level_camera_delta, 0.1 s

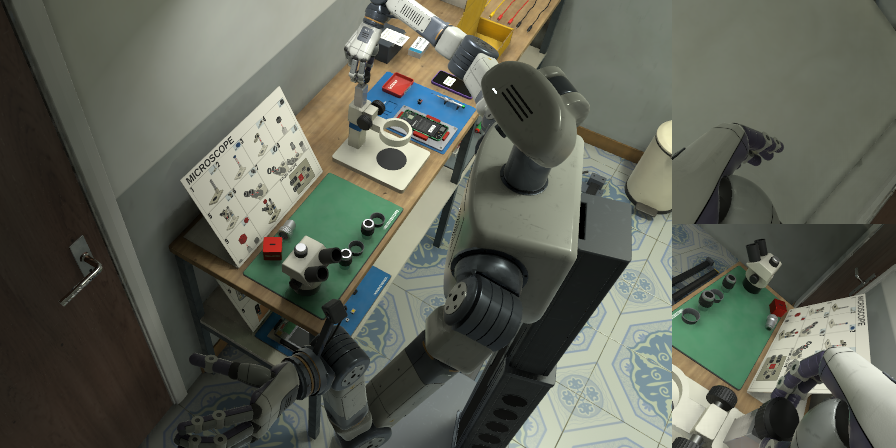R 119 1154 1415, -2 100 1, -53 0 -85, 31, tips 16 22 125, 24 68 125, 6 68 125, -10 43 56, -22 42 51. L -148 760 314, -98 -17 0, -6 35 94, 96, tips 15 12 123, 21 -106 124, 4 -106 125, -13 -107 122, -28 -104 102. Base. Camera 2241, 3 79 61, 100 -4 0

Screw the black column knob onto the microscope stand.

R500502501500500498485t504530491i498484495m500486495r500500500l501500500 L500500500 B500500500
